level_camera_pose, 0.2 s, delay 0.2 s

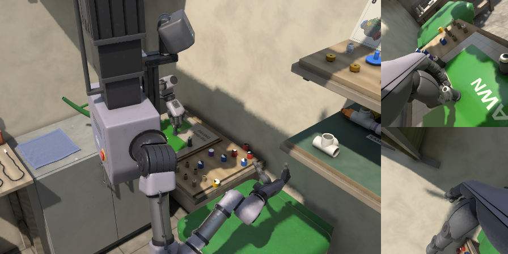R 293 1014 1226, -3 -21 98, 98 19 7, 96, tips 15 -12 123, 26 105 124, 5 106 125, -16 106 122, -40 102 103. L -81 1294 1890, 0 100 0, -62 0 78, 8, tips 15 -34 124, 21 -58 125, 5 -57 124, -12 -43 56, -28 -40 51. Base. Camera 1385, 0 57 82, 100 0 0
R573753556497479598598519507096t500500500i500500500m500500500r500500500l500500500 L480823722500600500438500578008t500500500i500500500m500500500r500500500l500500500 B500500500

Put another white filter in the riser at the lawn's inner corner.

L480824722500600500438500578011t500501499i500499500m500497501
